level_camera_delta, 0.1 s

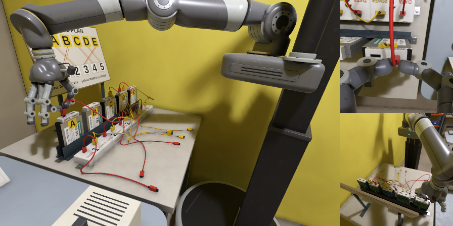R -376 255 573, 14 99 0, -30 4 -95, 7, tips 0 -17 159, 30 94 177, 0 13 160, -30 94 176. Base. Camera 454, 3 39 92, 100 -8 0

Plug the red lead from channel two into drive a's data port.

R499502500500500500493t500512492i500500500m500480488r500501500 B500500500
